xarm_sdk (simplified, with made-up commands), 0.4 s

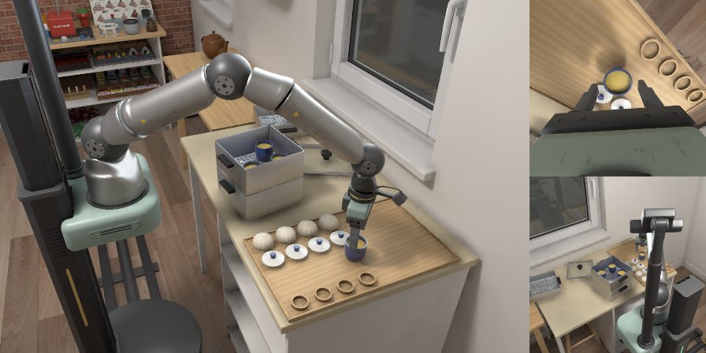R 586 -341 84, 0 0 -100, -70 -71 0, 73. Base. Camera 52 -1066 837, 30 78 -55, 93 -37 -1
arm.set_servo_cartesian([586.5, -340.9, 83.7, -180.0, -0.1, -44.8])
arm.set_gripper_position(561)
base.move(0.0, 0.0, 0.0)

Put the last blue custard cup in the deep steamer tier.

arm.set_servo_cartesian([585.7, -341.1, 41.7, -180.0, 0.0, -44.8])
